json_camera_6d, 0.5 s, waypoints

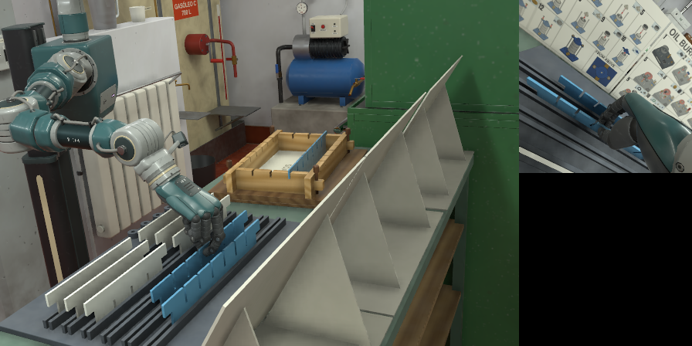R -96 132 1092, 8 94 35, 90 9 -44, 0, tips 15 38 124, 23 53 125, 7 53 125, -9 40 61, -21 40 55. Base. Camera 551, -7 -94 -34
{"arm": {"position": [-0.096, 0.132, 1.092], "rotation": [0.438, -0.343, 0.831, 0.896, 0.087, -0.436], "gripper": 0.000, "thumb": [0.015, 0.038, 0.124], "index": [0.023, 0.053, 0.125], "middle": [0.007, 0.053, 0.125], "ring": [-0.009, 0.040, 0.061], "little": [-0.021, 0.040, 0.055]}, "base": [0.000, 0.000, 0.000]}

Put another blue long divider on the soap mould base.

{"arm": {"position": [-0.100, 0.067, 1.073], "rotation": [0.438, -0.343, 0.831, 0.896, 0.088, -0.436], "gripper": 0.000, "thumb": [0.017, 0.051, 0.119], "index": [0.022, 0.047, 0.123], "middle": [0.006, 0.048, 0.122], "ring": [-0.009, 0.041, 0.058], "little": [-0.021, 0.041, 0.052]}, "base": [0.000, 0.000, 0.000]}
